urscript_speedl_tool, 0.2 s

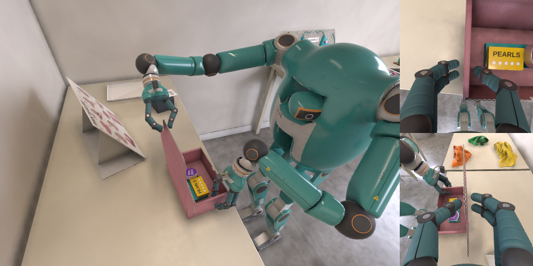R -98 430 524, 34 57 -75, -92 1 -40, 16, tips 0 -17 144, 12 16 146, -12 16 146. L 90 642 385, -40 90 -15, -39 -2 92, 26, tips 0 22 146, 12 -21 146, -12 -21 146. Base. Camera 699, 3 66 75, 100 -4 0

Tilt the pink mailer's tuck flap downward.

speedl(in_tool([0.000, 0.000, 0.000, 0.00, 0.00, 0.00]), a=5) # right
rq_move(212) # right
set_thumb([0.000, 0.000, 0.000]) # right
set_index([0.000, 0.000, 0.000]) # right
set_middle([0.000, 0.000, 0.000]) # right
speedl(in_tool([-0.001, -0.002, 0.003, 0.00, 0.00, 0.00]), a=5) # left
rq_move(201) # left
set_thumb([0.000, 0.000, 0.000]) # left
set_index([0.000, 0.000, 0.000]) # left
set_middle([0.000, 0.000, 0.000]) # left
set_base([0.000, 0.000, 0.00])
